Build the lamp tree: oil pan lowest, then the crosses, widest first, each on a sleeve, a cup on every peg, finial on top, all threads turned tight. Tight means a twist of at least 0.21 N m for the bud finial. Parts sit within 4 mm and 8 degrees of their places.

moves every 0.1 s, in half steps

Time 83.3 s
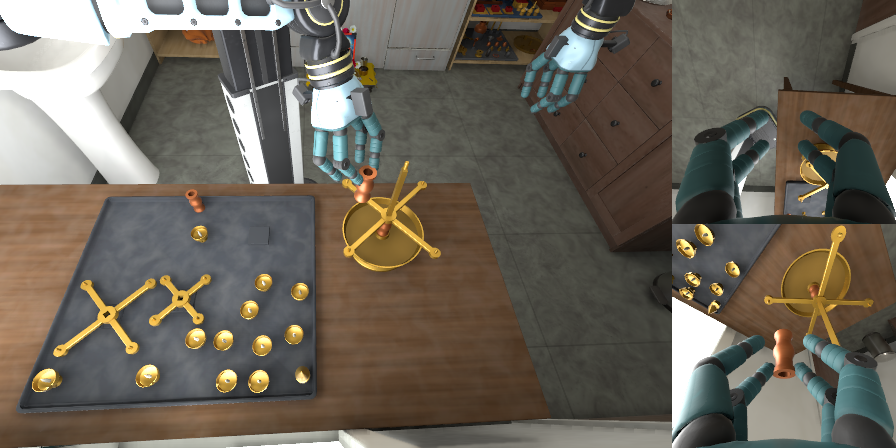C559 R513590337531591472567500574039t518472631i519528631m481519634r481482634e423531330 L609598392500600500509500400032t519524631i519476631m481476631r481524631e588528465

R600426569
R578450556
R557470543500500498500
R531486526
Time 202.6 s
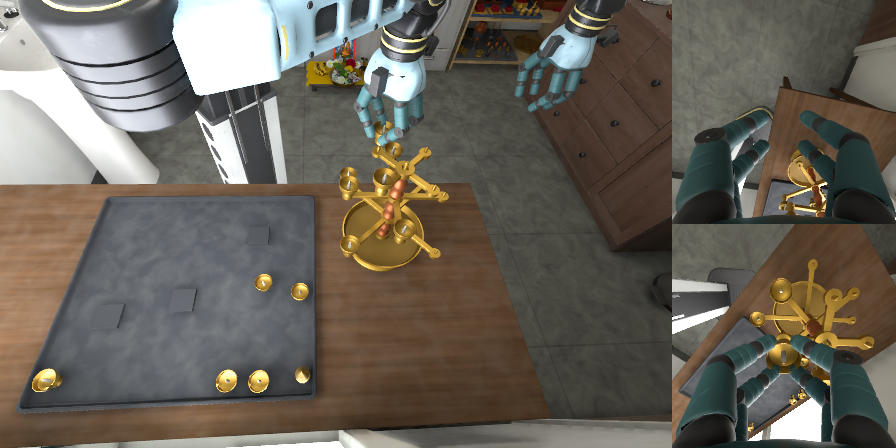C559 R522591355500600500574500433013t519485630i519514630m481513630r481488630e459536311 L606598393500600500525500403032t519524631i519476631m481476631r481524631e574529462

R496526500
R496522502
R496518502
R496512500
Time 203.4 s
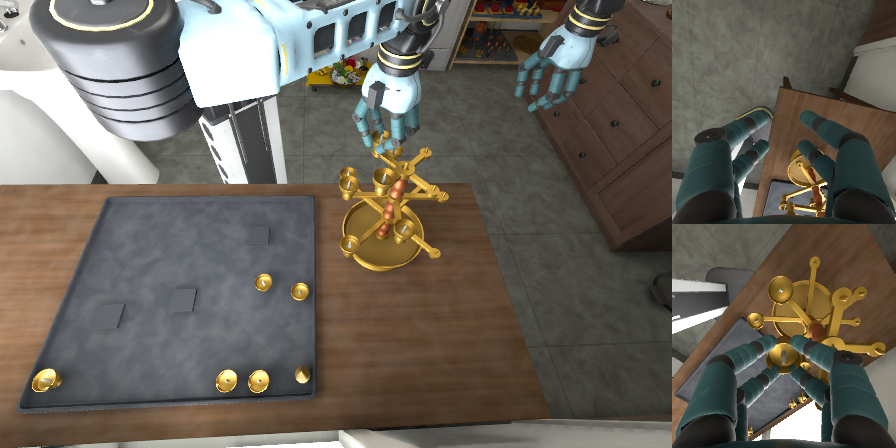C559 R522595355501600500574500433013t519485630i519514630m481513630r481488630e459538311 L606598393500600500525500403032t519524631i519476631m481476631r481524631e574529462

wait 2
R494500499
Ri501490496m501489495r501510496
Ri501490496m501489495r501510496
R494498499i501490496m501489495r501510496
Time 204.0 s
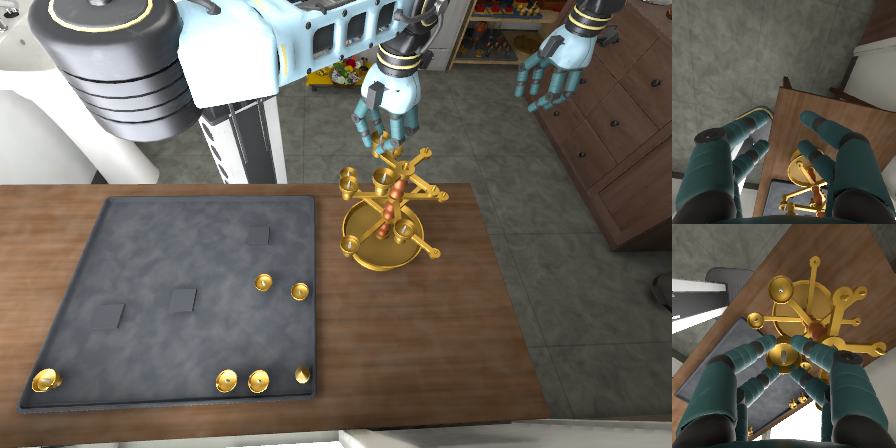C559 R522595354501600500574500433013t519485630i519514630m481513630r481488630e458538311 L606598393500600500525500403032t519524631i519476631m481476631r481524631e574529462

Ri501490496m501489495r501509496
R496498500i501490496m501489495r501509496
Ri501490496m501489495r501509496
Ri501490496m501489495r501509496
Rt499504499i501495498m501494498r501505498
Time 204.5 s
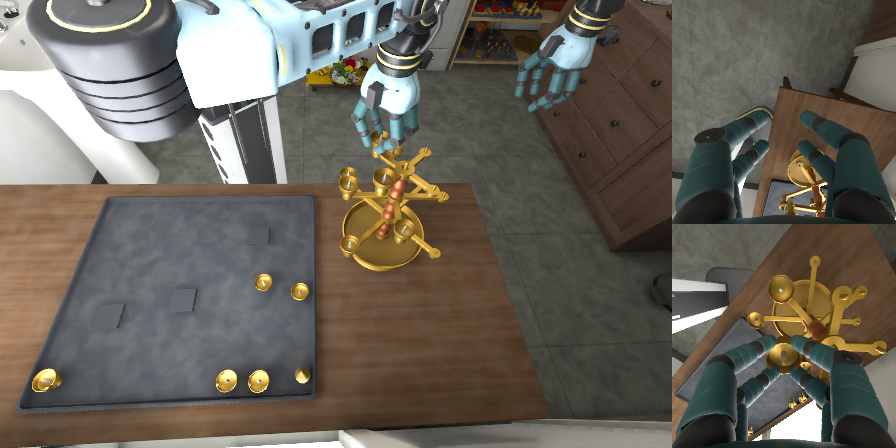C559 R522595354501600500574500433013t519485630i519514630m481513630r481488630e458538311 L606598393500600500525500403032t519524631i519476631m481476631r481524631e574529462

Rt500501500i500501500m500500501r500500501
R496496500t500498500i500502500m500502500r500498500
R496494500t500496500i500504500m500504500r500496500
R496490500t500489500i500510500m500512499r500487499
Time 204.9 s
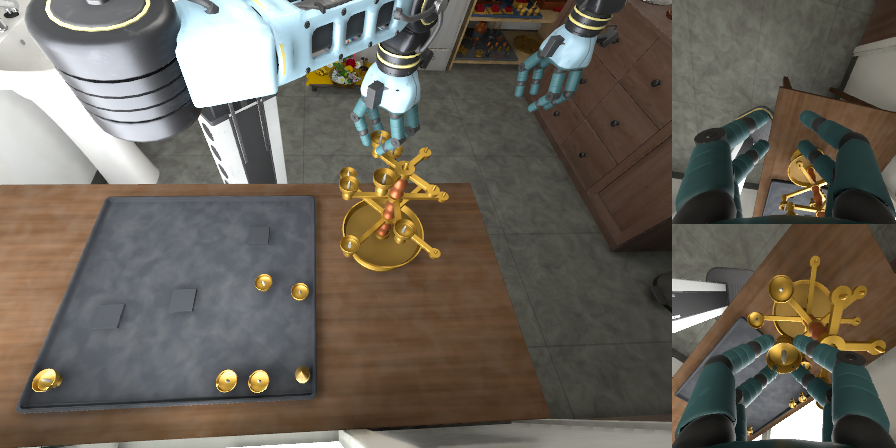C559 R522595354501600500574500433020t519482630i519518630m481516630r481485631e458538311 L606598393500600500525500403032t519524631i519476631m481476631r481524631e574529462

R496486502t499485500i500514500m500516500r500482500
R498480502t499491500i500510500m500512500r500487500
R498470500t500497501i500505501m500506501r500494501
R488464499t500500501
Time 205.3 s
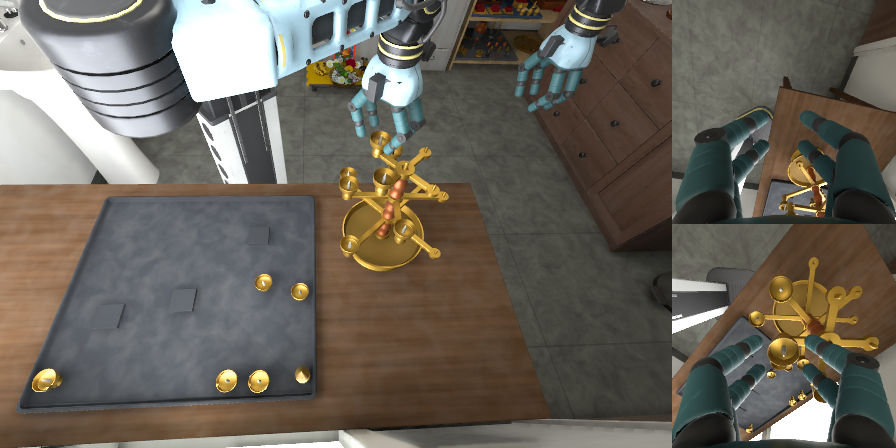C559 R522591354501600500574499433043t519471631i519529631m481529631r481470631e458537311 L606598393500600500525500403032t519524631i519476631m481476631r481524631e574529462

R473464493
R453470476
R432480449e430490461
R415492421500502500500e403494454
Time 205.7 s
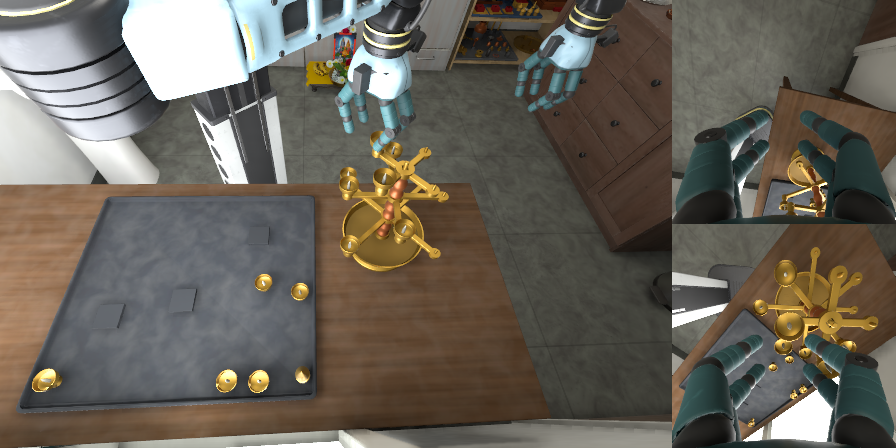C559 R515587350501600500574499433043t519470631i519529631m481530631r481470631e452535307 L606598393500600500525500403032t519524631i519476631m481476631r481524631e574529462

R400504397500504502500e375496451
R392516380500506502500
R387526371500506502500
R385536371500508502500
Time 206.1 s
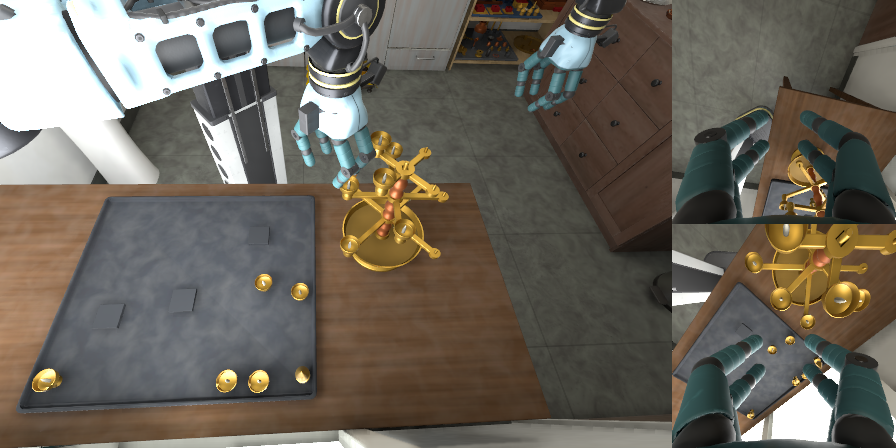C559 R499589331502600500572499431043t519470631i519529631m481530631r481470631e431535300 L606598393500600500525500403032t519524631i519476631m481476631r481524631e574530462

R384546373500508502500
R382556377500508502500
R381566383500508502500e362508522
R379574389498508502500
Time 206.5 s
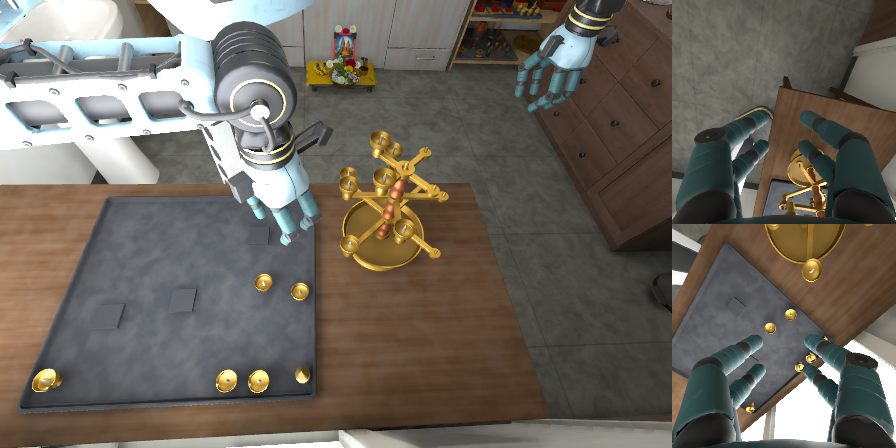C559 R481598311502600501569500428043t519470631i519529631m481530631r481470631e406538300 L606598393500600500525500403032t519524631i519476631m481476631r481524631e574530462

R376580396498510502500
R373584404498510502500
R370586412498508502500
R365588419498508502500
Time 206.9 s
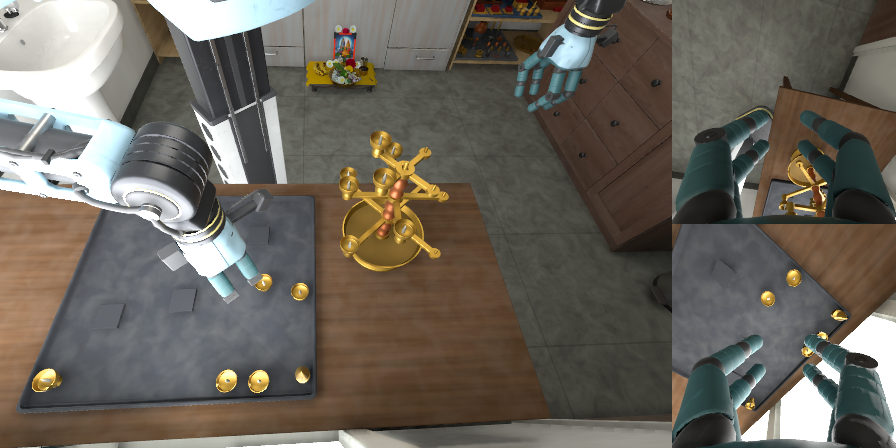C559 R461612295501600501566500425043t519470631i519529631m481530631r481470631e389538307 L606598393500600500525500403032t519524631i519476631m481476631r481524631e574529462

R360586427498508502500
R357584432500508502500
R352580438500508502500
R350578441498508502500
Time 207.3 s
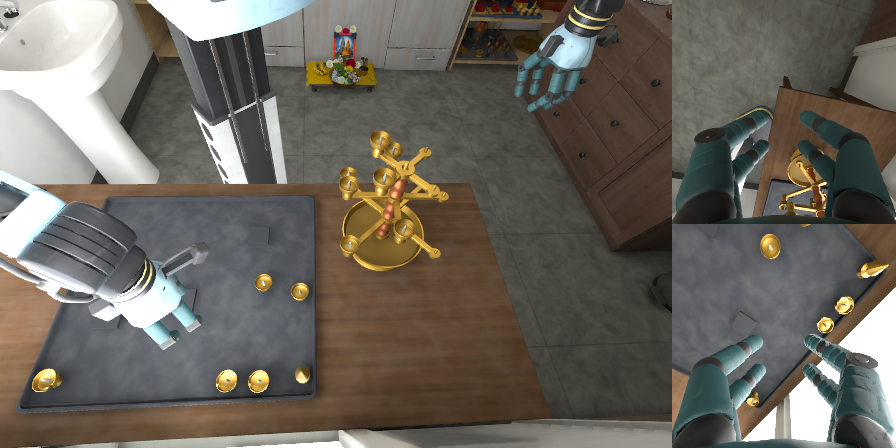C559 R442624285501600501563500422043t519470631i519529631m481530631r481470631e377537314 L606598393500600500525500403032t519524631i519476631m481476631r481524631e574529462

R346574445498510502500
R343570449498510500500
R341566450498508500500
R341564452498508502500
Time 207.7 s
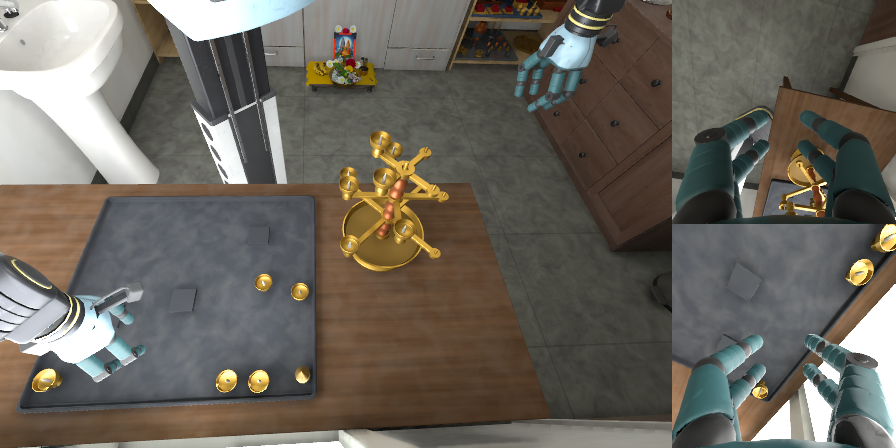C559 R414638276501600501558500419043t519470631i519529631m481530631r481470631e372536319 L606598393500600500525500403032t519524631i519476631m481476631r481524631e574529461

R340562454498508502500
R344560459498508502500
R348558461
R359552465498504502500
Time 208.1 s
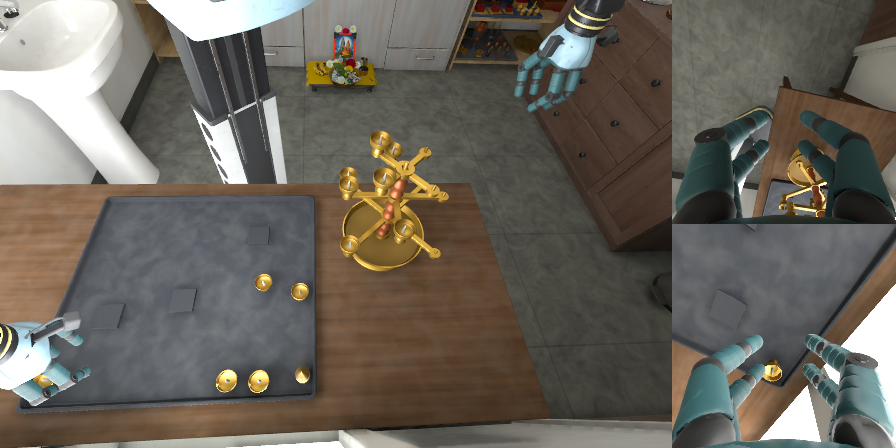C559 R389648269501600501555501417043t519470631i519529631m481530631r481470631e372537319 L606598393500600500525500403032t519524631i519476631m481476631r481524631e574529461

R379546469
R406538477
R435532484
R461522491
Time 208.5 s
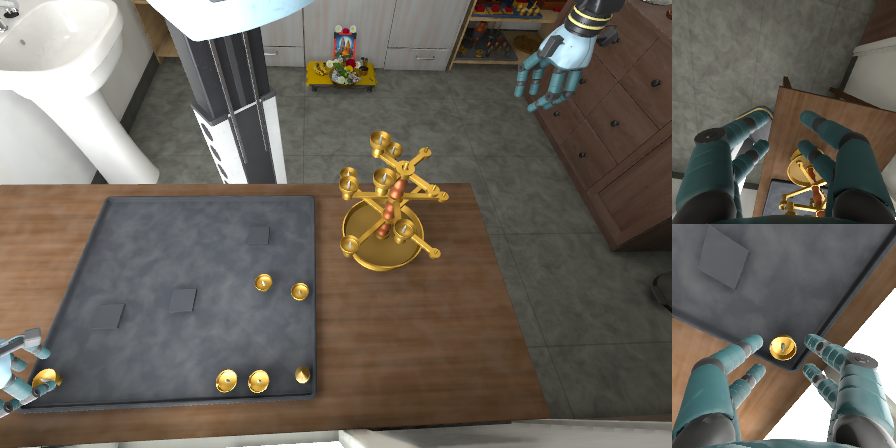C559 R375654265500600501554500416043t519470631i519529631m481530631r481470631e375542316 L606598393500600500525500403032t519524631i519476631m481476631r481524631e574529461

hold
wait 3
R500500502
hold
hold
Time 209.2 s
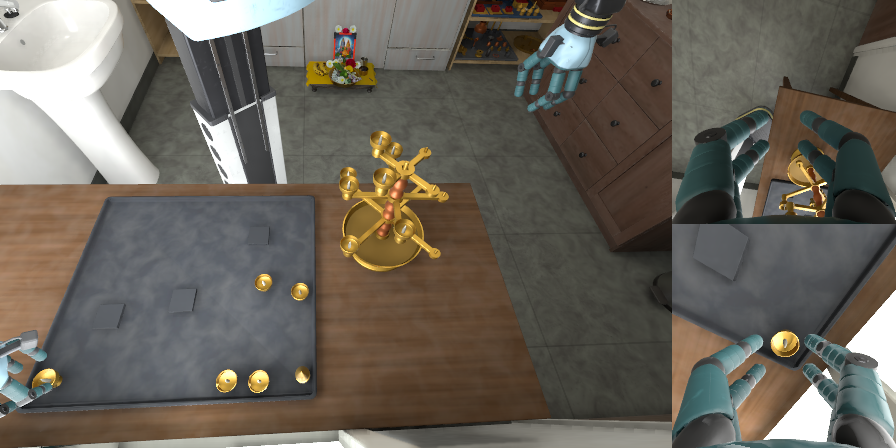C559 R373655264500600500554500416043t519470631i519529631m481530631r481470631e376543315 L606598393500600500525500403032t519524631i519476631m481476631r481524631e574529461

R500514502t500505500i500494500m500495500r500505500
R502530502
R502538502t500505500i500494500m500494500r500506500
R502536502t500505500i500494500m500494500r500506500
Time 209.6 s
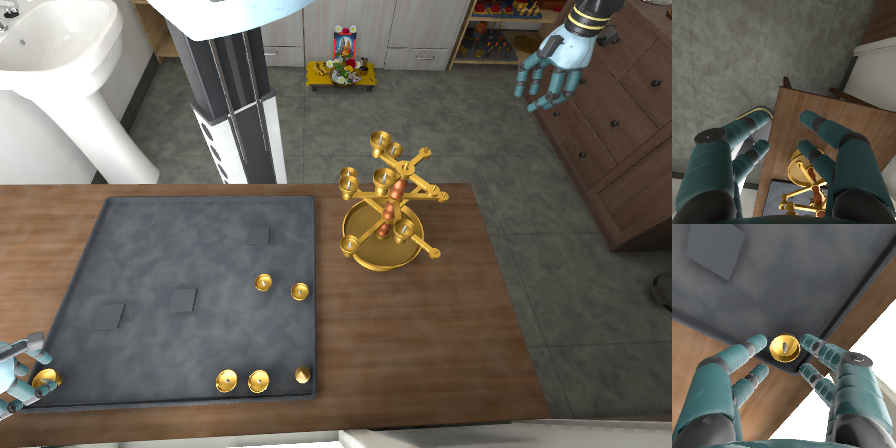C559 R373658264500600500554500416034t519475631i519525631m481526631r481474631e378546314 L606598393500600500525500403032t519524631i519476631m481476631r481524631e574529461

R500530502t500505500i500494500m500494500r500506500
R500522502t500505500i500494500m500494500r500506500
Rt500505500i500494500m500494500r500506500
R500506502t500505500i500494500m500494500r500506500
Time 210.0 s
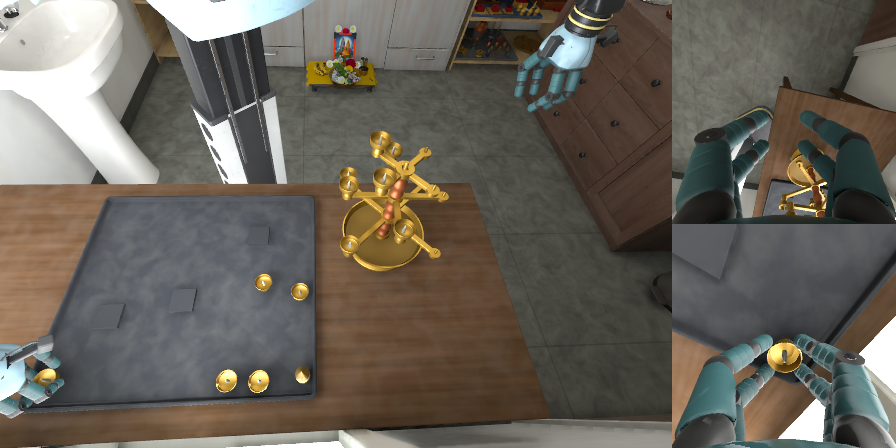C559 R373663264500600500554500416020t519481631i519517631m481518631r481482631e381550314 L606598393500600500525500403032t519524631i519476631m481476631r481524631e574529461

Rt500506500i500494500m500494500r500506500
Rt500505500i500499500m500494500r500501500
Rt500502499i500496499m500497499r500503499
Rt500504497i500491496m500492496r500509496
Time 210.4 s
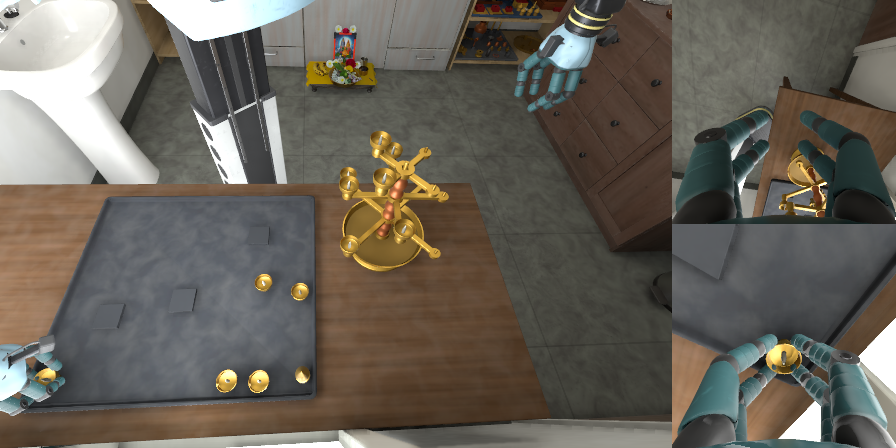C559 R373664264500600500554500416013t519486632i519515632m481514632r481484632e381550314 L606598393500600500525500403032t519524631i519476631m481476631r481524631e574529461

Rt500507496i500485494m500487494r500515494
Rt500509497i500485494m500486494r500516494
Rr500515494
Rr500514494
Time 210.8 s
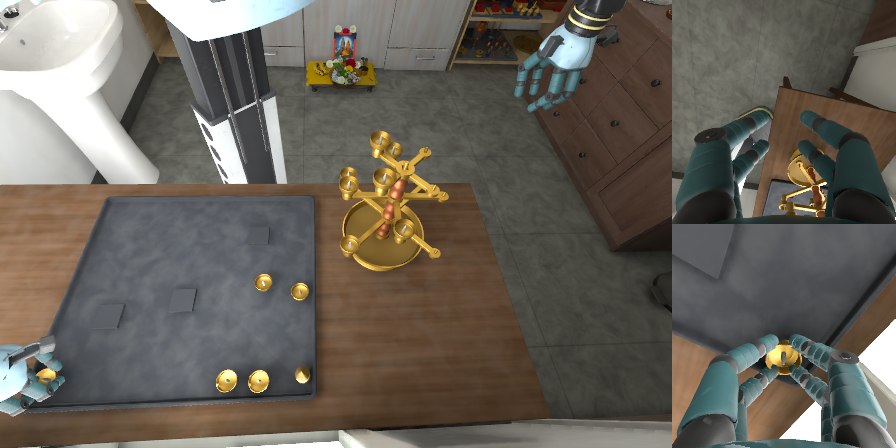C559 R373664264500600500555500416010t519487630i519513631m481513631r481486631e381551314 L606598393500600500525500403032t519524631i519476631m481476631r481524631e574529461

R500496504
R502496504
hold
hold
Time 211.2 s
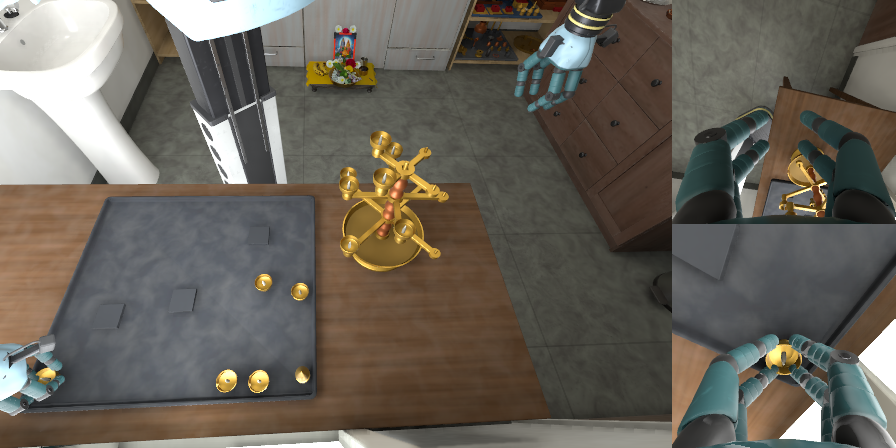C559 R373664265500600500554500416010t519487630i519513631m481513631r481486631e381550314 L606598393500600500525500403032t519524631i519476631m481476631r481524631e574529461

hold
R500492502
R500486502
R500472502
R502462502
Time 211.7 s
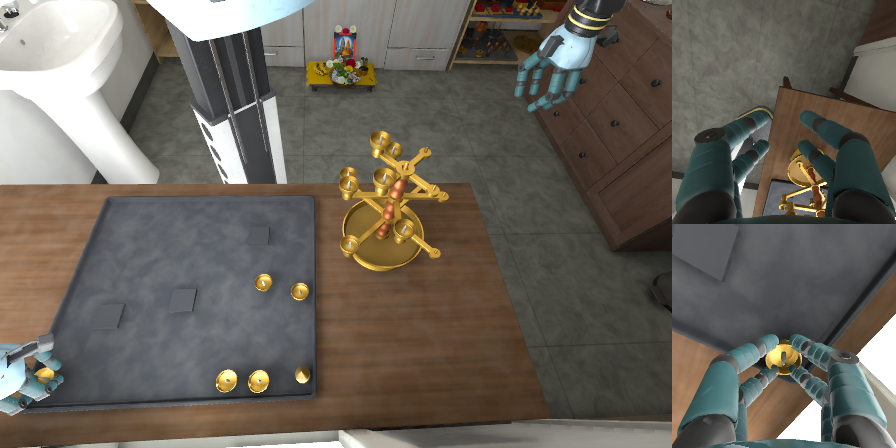C559 R373662264500600500555500416010t519487630i519513631m481513631r481486631e380548314 L606598393500600500525500403032t519524631i519476631m481476631r481524631e574529461

R514456504
R532454502
R564452504
R596448504
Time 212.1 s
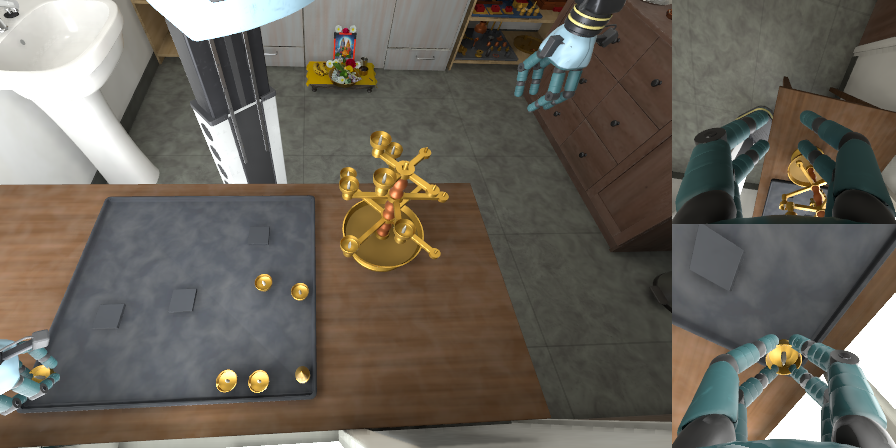C559 R378655265500600500554500416010t519487630i519513631m481513631r481486631e376542316 L606598393500600500525500403032t519524631i519476631m481476631r481524631e574529461

R626446505500498500500
R650442506
R662442508500496500500
R670442509
